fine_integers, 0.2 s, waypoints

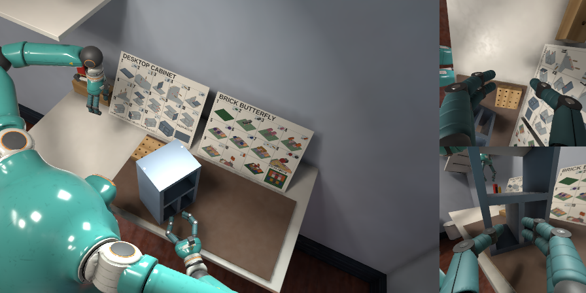R 323 -174 106, 45 89 -1, 89 -45 1, 30, tips 0 -24 145, 12 23 146, -12 23 146. L 396 334 239, 0 2 -100, 90 44 1, 58, tips 0 38 145, 12 -37 147, -12 -37 147. Base. Camera -71 -514 1284, 51 31 -80, 66 -74 13
32323,-17401,10624,-15477,-9625,-15412,2960,0,-2400,14531,1152,2263,14640,-1151,2277,14650,39599,33444,23866,-16570,-26618,-265,5779,0,3807,14531,1151,-3680,14701,-1151,-3685,14704,0,0,0

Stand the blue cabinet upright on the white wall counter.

32348,-17503,10698,-15426,-9596,-15480,2960,0,-2421,14472,1151,2324,14620,-1151,2339,14629,39640,33341,23879,-16575,-26647,-54,5785,0,3759,14557,1151,-3671,14708,-1151,-3676,14711,-392,-3041,766
